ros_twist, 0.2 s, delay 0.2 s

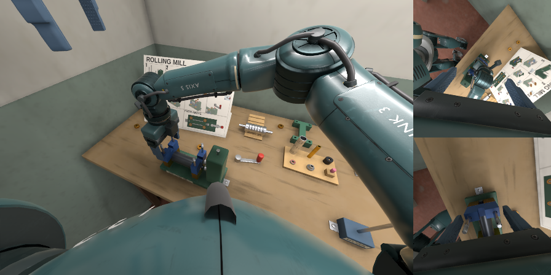R 394 156 102, 0 0 -100, 94 -34 0, 90. L 360 218 427, 0 0 -100, 98 18 0, 110. Base. Head 4 48. Camera 108 5 473, 67 5 -74, 7 -100 0

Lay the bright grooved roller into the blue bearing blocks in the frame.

right_twist: {linear: {x: 0.072, y: -0.130, z: 0.089}, angular: {x: 0.09, y: -0.04, z: 0.04}}
right_gripper: {position: 0.064}
left_twist: {linear: {x: 0.000, y: 0.000, z: 0.000}, angular: {x: 0.00, y: 0.00, z: 0.00}}
left_gripper: {position: 0.110}
cmd_vel: {linear: {x: 0.000, y: 0.000}, angular: {z: 0.00}}
head: {pan: 0.00, tilt: 0.00}
